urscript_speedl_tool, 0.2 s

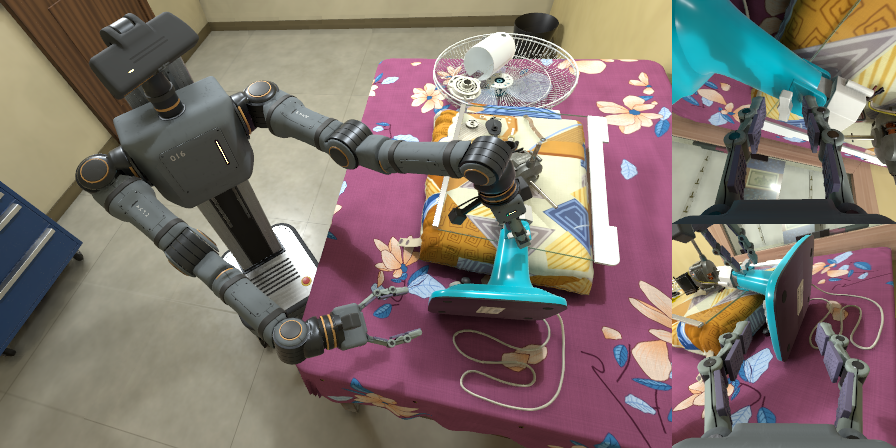R 48 685 261, 95 18 26, 20 28 -94, 70. L 290 655 412, 44 90 -6, -13 13 98, 40. Camera 828, -11 81 58, 99 13 0

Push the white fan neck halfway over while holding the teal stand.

speedl(in_tool([0.000, 0.000, 0.000, 0.00, 0.00, 0.00]), a=5) # right
rq_move(87) # right
speedl(in_tool([-0.024, 0.049, -0.071, -0.02, 0.26, -0.62]), a=5) # left
rq_move(62) # left
